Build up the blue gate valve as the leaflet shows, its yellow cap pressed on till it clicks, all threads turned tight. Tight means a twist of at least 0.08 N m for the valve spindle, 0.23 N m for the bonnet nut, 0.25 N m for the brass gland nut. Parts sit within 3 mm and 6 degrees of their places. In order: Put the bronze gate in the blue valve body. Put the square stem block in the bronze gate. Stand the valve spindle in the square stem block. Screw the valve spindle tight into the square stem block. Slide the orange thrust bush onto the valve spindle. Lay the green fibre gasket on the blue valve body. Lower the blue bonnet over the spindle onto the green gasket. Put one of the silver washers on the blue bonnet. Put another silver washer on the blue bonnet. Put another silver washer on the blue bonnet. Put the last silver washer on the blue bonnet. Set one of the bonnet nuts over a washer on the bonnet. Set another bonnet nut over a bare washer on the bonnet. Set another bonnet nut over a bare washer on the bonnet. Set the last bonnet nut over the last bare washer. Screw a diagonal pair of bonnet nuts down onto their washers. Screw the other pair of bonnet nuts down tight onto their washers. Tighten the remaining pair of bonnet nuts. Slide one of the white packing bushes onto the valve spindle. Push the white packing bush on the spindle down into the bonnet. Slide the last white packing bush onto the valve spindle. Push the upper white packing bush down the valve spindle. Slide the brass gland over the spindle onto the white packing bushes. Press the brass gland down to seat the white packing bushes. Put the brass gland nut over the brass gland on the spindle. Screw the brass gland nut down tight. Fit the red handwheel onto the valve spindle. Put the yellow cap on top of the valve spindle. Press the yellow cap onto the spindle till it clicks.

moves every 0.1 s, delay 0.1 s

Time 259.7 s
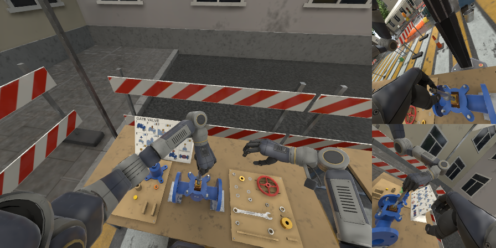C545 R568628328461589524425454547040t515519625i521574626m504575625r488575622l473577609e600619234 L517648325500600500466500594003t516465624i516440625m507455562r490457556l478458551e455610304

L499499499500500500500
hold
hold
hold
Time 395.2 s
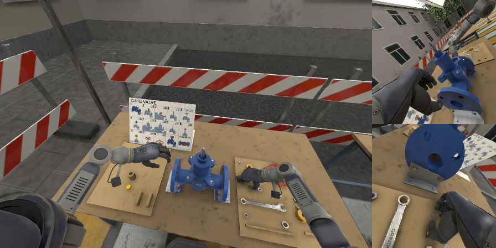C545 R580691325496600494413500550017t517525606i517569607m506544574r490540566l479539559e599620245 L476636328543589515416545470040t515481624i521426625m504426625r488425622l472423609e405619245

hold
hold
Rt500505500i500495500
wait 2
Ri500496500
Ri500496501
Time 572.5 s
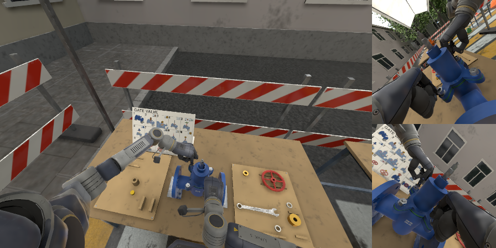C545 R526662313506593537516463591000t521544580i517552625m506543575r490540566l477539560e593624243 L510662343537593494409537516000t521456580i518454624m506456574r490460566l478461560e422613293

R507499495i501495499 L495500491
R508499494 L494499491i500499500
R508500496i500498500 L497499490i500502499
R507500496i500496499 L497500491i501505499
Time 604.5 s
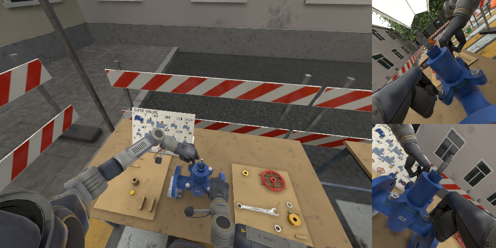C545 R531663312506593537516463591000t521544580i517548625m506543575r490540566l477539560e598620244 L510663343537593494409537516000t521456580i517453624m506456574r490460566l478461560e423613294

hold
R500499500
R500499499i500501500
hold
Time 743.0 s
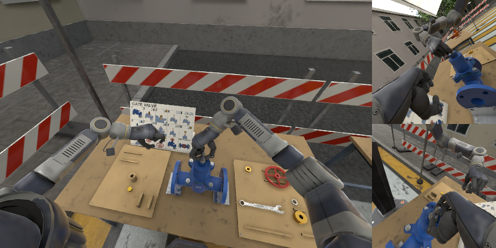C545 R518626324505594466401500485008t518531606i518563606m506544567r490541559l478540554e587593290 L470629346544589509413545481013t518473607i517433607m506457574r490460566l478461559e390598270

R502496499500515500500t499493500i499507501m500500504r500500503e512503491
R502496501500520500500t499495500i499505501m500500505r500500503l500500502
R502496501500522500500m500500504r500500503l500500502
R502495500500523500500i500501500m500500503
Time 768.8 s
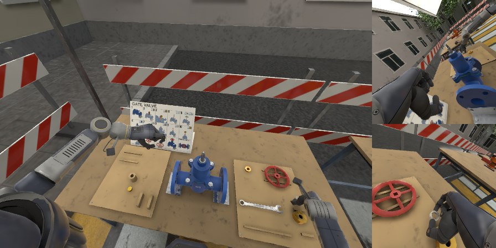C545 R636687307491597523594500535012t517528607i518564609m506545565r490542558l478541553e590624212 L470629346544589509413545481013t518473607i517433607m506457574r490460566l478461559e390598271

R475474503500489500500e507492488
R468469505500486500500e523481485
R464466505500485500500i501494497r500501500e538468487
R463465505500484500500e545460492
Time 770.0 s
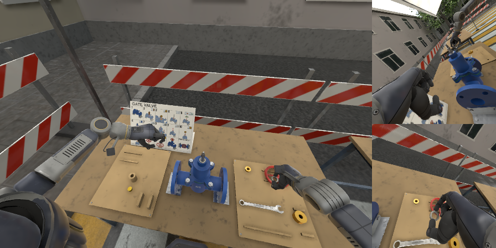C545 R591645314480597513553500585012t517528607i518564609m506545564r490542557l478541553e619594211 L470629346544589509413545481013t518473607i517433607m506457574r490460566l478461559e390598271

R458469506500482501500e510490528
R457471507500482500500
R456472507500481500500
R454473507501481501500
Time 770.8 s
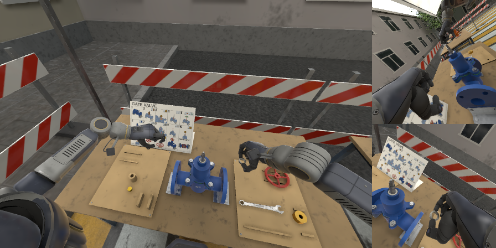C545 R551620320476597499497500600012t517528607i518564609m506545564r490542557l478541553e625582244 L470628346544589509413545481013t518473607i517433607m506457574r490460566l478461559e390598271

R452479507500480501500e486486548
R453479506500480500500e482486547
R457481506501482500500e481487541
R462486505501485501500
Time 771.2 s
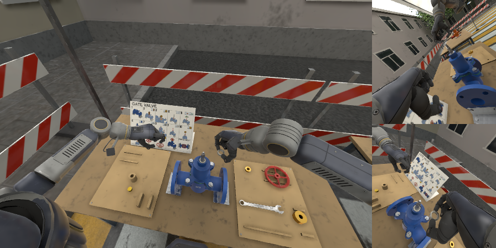C545 R530610323478597491466501594012t517528607i518564609m506545564r490542557l478541553e619575266 L470629346544589509413545481013t518473607i517433607m506457574r490460566l478461559e390598271

R474500503500489501500
R486513501500494500500
R495513499500497501500
R499507499
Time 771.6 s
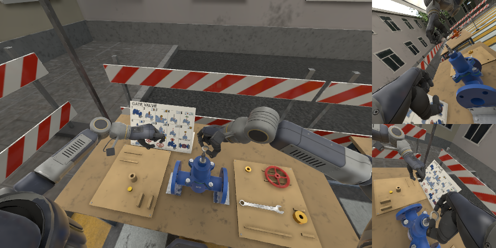C545 R518610325480597488450501587012t517528607i518564609m506545564r490542557l478541553e613575276 L470629346544589509413545481013t518473607i517433607m506457574r490460566l478461559e390598270

hold
hold
hold
hold
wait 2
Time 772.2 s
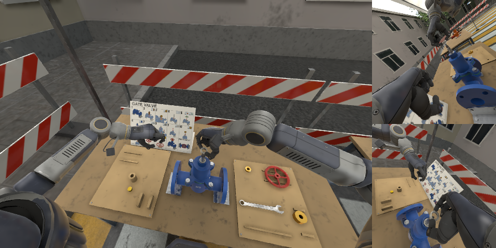C545 R517612325479597488449500586012t517528607i518564609m506545564r490542557l478541553e612576276 L470628346544589509413545481013t518473607i517433607m506457574r490460566l478461559e390598270

hold
R501500498
hold
hold
R501499499
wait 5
R500504499
R500509499
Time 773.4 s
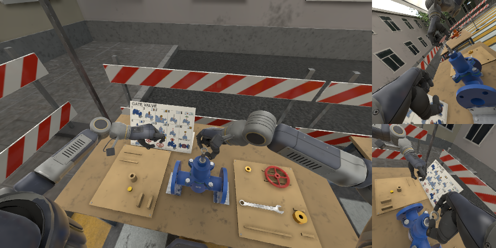C545 R518612325479597488449500586012t517528607i518564609m506545564r490542557l478541553e613577276 L470628346544589509413545481013t518473607i517433607m506457574r490460566l478461559e390598271

R500512499
R501511499
R501509499
R501507499
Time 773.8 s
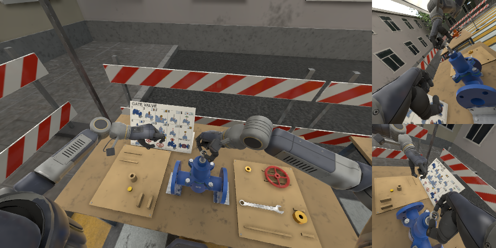C545 R518617325479597488449500586012t517528607i518564609m506545564r490542557l478541553e612579275 L470628346544589509413545481013t518473607i517433607m506457574r490460566l478461559e390598270

R500505499
R500503499e500497501
R500503499e500497501
R501504499e500502499
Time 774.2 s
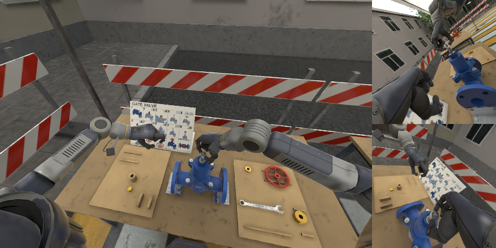C545 R517619325479597488449500586012t517528607i518564609m506545564r490542557l478541553e612580275 L470628346544589509413545481013t518473607i517433607m506457574r490460566l478461559e390598271

R501507499
R501510499
R500510499
R499509499
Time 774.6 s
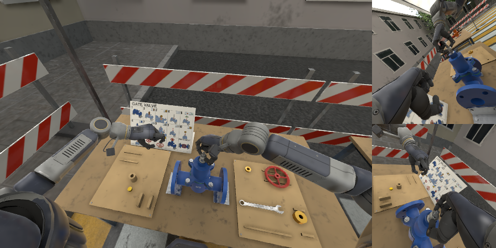C545 R518623325479597488449500586012t517528607i518564609m506545564r490542557l478541553e612582274 L470629346544589509413545481013t518473607i517433607m506457574r490460566l478461559e390598271

R500507499
R500505499
hold
hold
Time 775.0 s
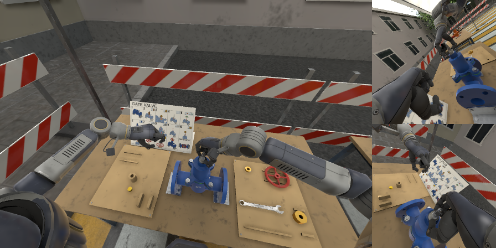C545 R517626325479597488450500586012t517528607i518564609m506545564r490542557l478541553e612584273 L470629346544589509413545481013t518473607i517433607m506457574r490460566l478461559e390598271

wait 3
R500500499t500507497i502490495m500500501r500500501
R500502499t500512495i502486493
Rt501514493i503484491m500500499r500501499l500501499
R501501499t501512494i503486492
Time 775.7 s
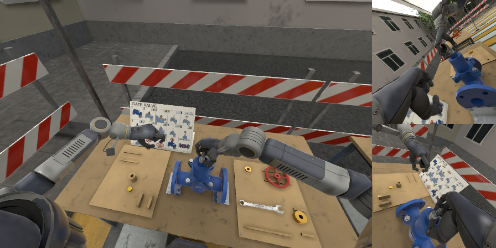C545 R517627325479597488449500586011t517528607i517564609m506545565r490542558l478541553e612585273 L470629346544589509413545481013t518473607i517433607m506457574r490460566l478461559e390598271

R501502499t500508497i502490495r500501498l500501498
R500502499500501500500t499506498i501491496m500501499
R500502499500504500500t499506497
R501502499500507500500t500508496i502490495
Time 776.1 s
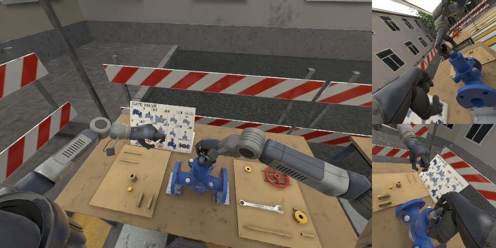C545 R517627325479597488450500587012t518528607i518564608m506545563r490543556l478542551e612585273 L470629346544589509413545481013t518473607i517433607m506457574r490460566l478461559e390598271

R501503499500510500500t500509496i502489495
R501503499500511500500t500511495i502487493e497504501
R501504498500511499500t500512495i502486493
R501504499500511499500t500514494i503485492
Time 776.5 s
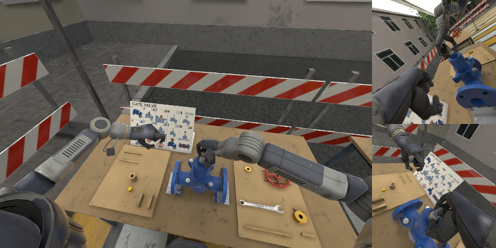C545 R517627326477597491462499592012t518528607i518564608m506546563r490543556l478542551e611587273 L470629346544589509413545481013t518473607i517433607m506457574r490460566l478461559e390598271

R501504499499507500500i503484492
R501504499499503500500
hold
hold
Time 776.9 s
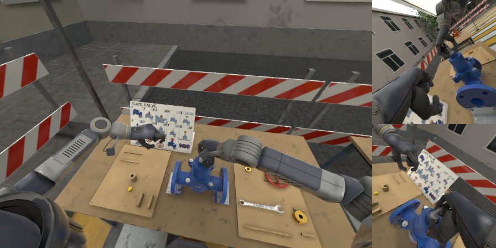C545 R517627326476597494472499596012t517528607i518564608m506546563r490543556l478542551e610589273 L470629346544589509413545481013t518473607i517433607m506457574r490460566l478461559e390598271

hold
R501502499t500507497i501492496
R501501499t500501500i500499500
R501500499t500498500i500501500
Rt500497500i500503500
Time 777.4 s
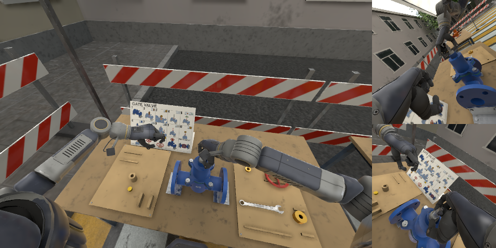C545 R517627325476597494472499596012t518528607i517564608m506546563r490543556l478542551e610588273 L470629346544589509413545481013t518473607i517433607m506457574r490460566l478461559e390598271

Rt499497500
hold
R500499498
Rt500501500i499501500m500499505r500500503l500499501
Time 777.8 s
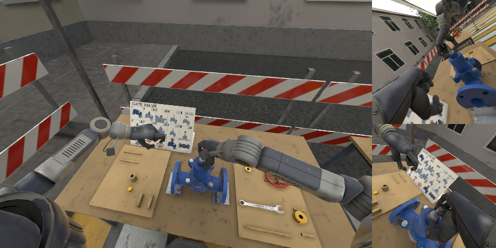C545 R518627325477597493472500596017t517524607i517567608m506546563r490543556l478542551e610588273 L470629346544589509413545481013t518473607i517433607m506457574r490460566l478461559e390598271

Rm500499506r500499504l501498505
Rt500501499m500500506r500498507l500498504
Rm500499505
Rm500499504r500498503l500500502
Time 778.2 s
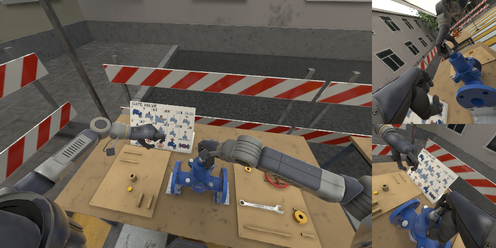C545 R517627325477597493472500596016t517525607i517568608m506545569r490541562l478540555e610588273 L470629346544589509413545481013t518473607i517433607m506457574r490460566l478461559e390598271

Rr500500502
Rr500500501
R500499499500498500500l501500502
R500499499500491500500
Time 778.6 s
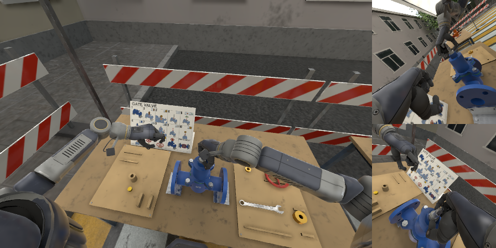C545 R517627325477597493472500596015t517525606i517568608m506544572r490541564l478540556e610588273 L470629346544589509413545481013t518473607i517433607m506457574r490460566l478461559e390598271

R501498498499483501500
R501498498499477501500
R501498499500475501500e504487502
R500498500501483501500
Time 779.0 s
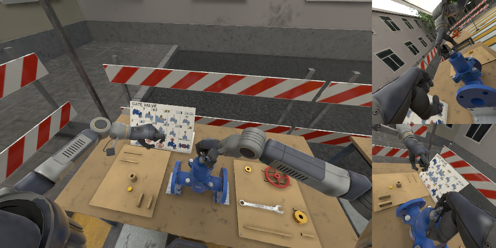C545 R518627325479597486446501584015t517525606i517568608m506544572r490541564l479540558e612585273 L470629346544589509413545481013t518473607i517433607m506457574r490460566l478461559e390598271

hold
R500499498m500500501r500500501l500499501
hold
Rm500500501r500500501
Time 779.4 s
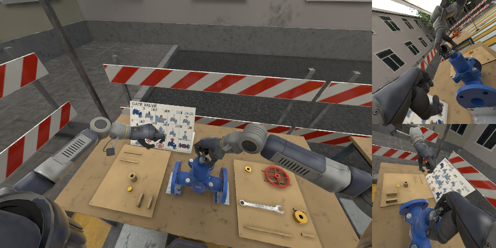C545 R518626325480597485438500579015t517525606i517568608m506543573r490541565l479539558e613583273 L470628346544589509413545481013t518473607i517433607m506457574r490460566l478461559e390598270

Rm500500501l500500501
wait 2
Rt501505500i501494499r500500501
hold
R500500499i501495500
Rt500502499i501496499
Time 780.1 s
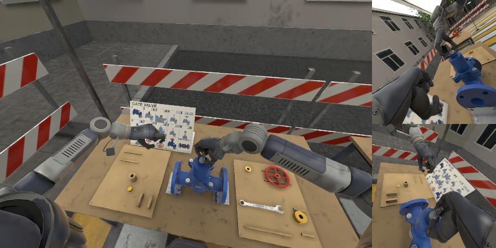C545 R518626325480597485438500579011t518528607i518565608m506543574r490540566l478539560e613583273 L470628346544589509413545481013t518473607i517433607m506457574r490460566l478461559e390598271

Rt501511495i502489494m500500498r500500497l501500498
Rt502519490i504482489m500500497
Rt502522488i504480487m500500497r500500497l501500497
Rt503524487i505478487m500500497r500500497l501500497
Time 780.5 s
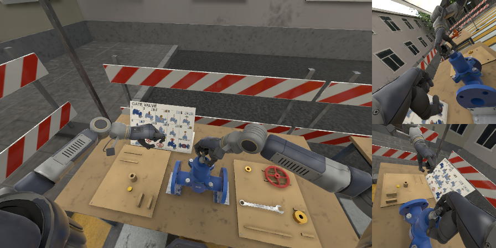C545 R517626325480597485438500579011t518528607i518564608m506544572r490540564l479539558e612583273 L470628346544589509413545481013t518473607i517433607m506457574r490460566l478461559e390598271

Rm500500497r500500497
R500502499500501500500m500500497r500500497l500500498
R500503499500504500500m500500497r500500497l500500498
R500503498500506500500
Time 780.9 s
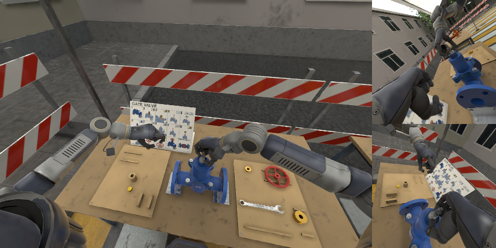C545 R517626325479597485439500579010t518528607i518564608m506544568r490540561l479539555e612583273 L470628346544589509413545481013t518473607i517433607m506457574r490460566l478461559e390598271

R500504498500506500500m500500497r500501497l500501498
R501505498500507500500
R501506498499508500500
R501506499499508499500t502523487m500501498r499501499l500501499
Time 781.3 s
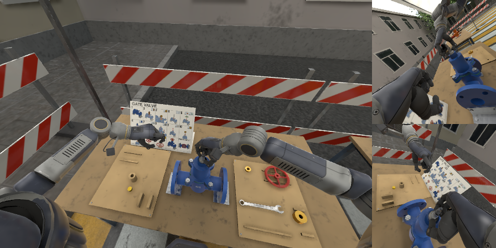C545 R517626325478597487446499584010t518528607i518564608m506544565r490541558l479540552e613584273 L470628346544589509413545481013t518473607i517433607m506457574r490460566l478461559e390598271

R500507499500509499500e498502501
R500508498500509499500
R500509498499509500500r500501499l500501499
R501509498499510500500
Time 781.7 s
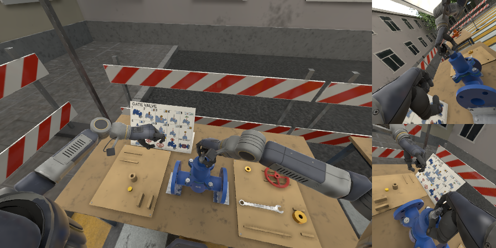C545 R517627326476597490458499591011t517528607i518564608m506545563r490542557l478541552e612585273 L470629346544589509413545481013t518473607i517433607m506457574r490460566l478461559e390598271

R501509498499509499500
R501509498499508499500
R500506499500506500500
hold
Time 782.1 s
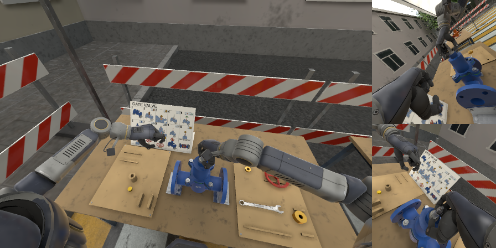C545 R517628325475597493470500595011t519528607i518564608m506545563r490542556l478542551e611588273 L470629346544589509413545481013t518473607i517433607m506457574r490460566l478461559e390598271

hold
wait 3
R500503499t500512495i503488495
R500501498t500499500i500499500
R500500498t500498500i500501500
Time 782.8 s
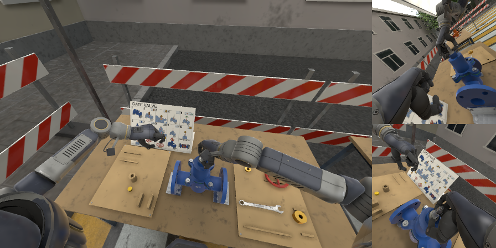C545 R517628325475597493472499596011t519528607i519564608m506545563r490542556l478542551e610588273 L470629346544589509413545481013t518473607i517433607m506457574r490460566l478461559e390598271

R500499498500499500500t500497500i499503500
R500497499500494500500
R500495499500488501500e505487501
R501495499497479504500e508486498
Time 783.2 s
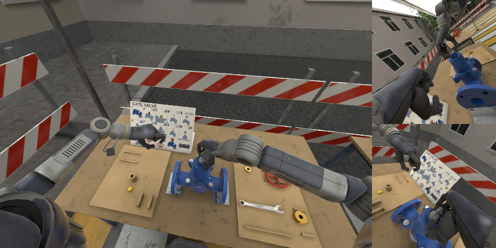C545 R517627325476597491466500594015t519526607i518567608m506545563r490542556l478542551e611587273 L470629346544589509413545481013t518473607i517433607m506457574r490460566l478461559e390598271

R501495499495472508500i499501500m500500502r500499501l500499501e504494497
R500494500497479508500t499501500m500499505r500500503l500498504e501500498
Rm500500506r500499504l500499503
Rt498501500m500500506r500499507l501499505
